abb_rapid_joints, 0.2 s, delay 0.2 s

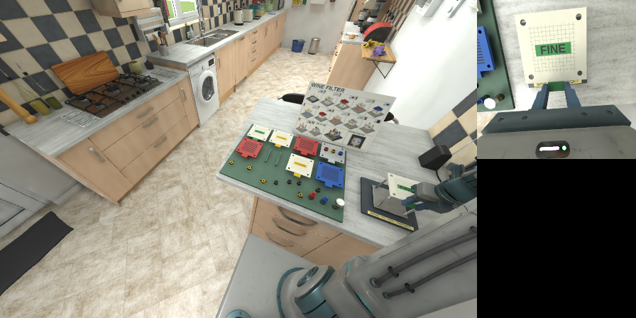R joints 31 22 -7 109 14 41 -46, 476 -279 130, 19 -1 -98, -2 -100 0, 31. Torso joints 582. Base. Camera -6 182 669, 59 27 -76, 42 -91 0
MoveAbsJ [31.0,21.9,-6.8,109.3,13.7,40.7,-46.0], vmax, fine, tool0;
g_MoveTo 30.8;
Set_torso [581.8];
Set_base [0.0,0.0,0.0];

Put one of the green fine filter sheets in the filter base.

MoveAbsJ [31.5,23.0,-6.4,109.7,14.3,39.4,-47.0], vmax, fine, tool0;
g_MoveTo 15.0;
